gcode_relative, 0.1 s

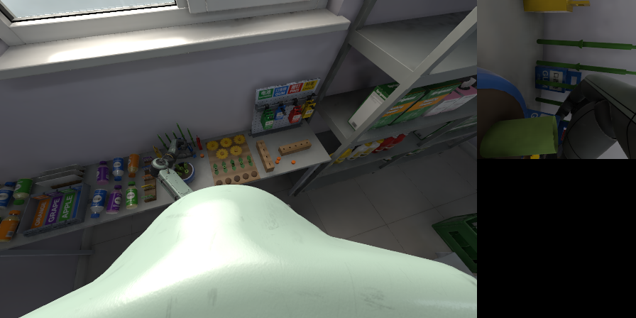R 654 198 893, 37 -72 -59, 89 46 0, 27, tips 20 24 148, 20 88 149, 8 52 83, -14 49 74. Base. Camera 96 -9 1679, 50 -7 -87, -14 -99 0

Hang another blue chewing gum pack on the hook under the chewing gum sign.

G91 G1 X-3.0 Y-9.3 Z9.1 A0.0 B0.0 C1.5 S11.9
M100 (thumb) -1.0 -1.0 0.0
M100 (index) -0.9 1.6 0.6
M100 (middle) 0.0 0.0 -1.4
M100 (ring) 0.0 1.0 -1.8
